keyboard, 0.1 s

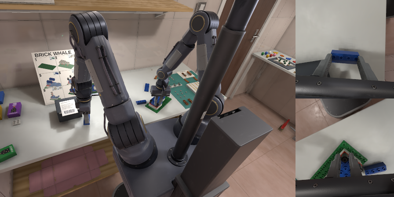R 155 687 799, 0 100 0, -99 0 -16, 17. L -232 691 636, 0 100 0, 23 0 -97, 56. Base. Camera 1551, 9 63 77, 99 -13 0

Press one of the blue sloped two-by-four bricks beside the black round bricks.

R> r1 z6 L> d21 r6 w11 q2 x13
